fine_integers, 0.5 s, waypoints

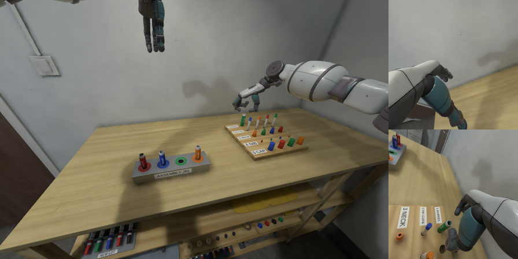R 789 -610 951, -1 0 -100, 70 71 -1, 25, tips 24 26 133, 25 90 135, 9 54 92. L 819 -144 1276, 0 0 -100, -100 0 0, 119, tips 22 14 152, 30 -130 154, 6 -130 154. Base. Camera 258 -37 1261, 78 -35 -52, -41 -91 0
78900,-61030,95099,-11883,-28996,52,2533,2397,2599,13308,2472,8964,13536,894,5379,9220,81876,-14394,127588,22217,-22210,2,11900,2153,1355,15194,2992,-12964,15358,582,-13016,15447,0,0,0

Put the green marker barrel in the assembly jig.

78469,-60685,93448,-11886,-28995,51,1625,2397,3099,13308,2613,8137,13538,895,5381,9233,81871,-14392,127590,22221,-22210,9,11900,2153,1354,15194,2992,-12964,15358,582,-13016,15447,-77,54,-2
